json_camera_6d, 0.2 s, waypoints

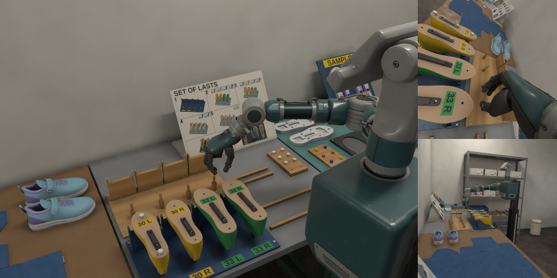R 36 97 1221, 3 85 53, -100 6 -5, 19, tips 15 30 125, 24 64 126, 7 63 125, -10 40 66, -21 39 59. Base. Camera 880, -3 -84 -53
{"arm": {"position": [0.036, 0.097, 1.221], "rotation": [0.075, 0.529, -0.845, -0.997, 0.064, -0.049], "gripper": 0.019, "thumb": [0.015, 0.030, 0.125], "index": [0.024, 0.064, 0.126], "middle": [0.007, 0.063, 0.125], "ring": [-0.010, 0.040, 0.066], "little": [-0.021, 0.039, 0.059]}, "base": [0.000, 0.000, 0.000]}

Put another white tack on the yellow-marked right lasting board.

{"arm": {"position": [0.077, 0.087, 1.252], "rotation": [0.049, 0.529, -0.847, -0.998, 0.049, -0.027], "gripper": 0.019, "thumb": [0.015, 0.030, 0.125], "index": [0.024, 0.064, 0.126], "middle": [0.007, 0.063, 0.125], "ring": [-0.010, 0.040, 0.066], "little": [-0.021, 0.039, 0.060]}, "base": [0.000, 0.000, 0.000]}
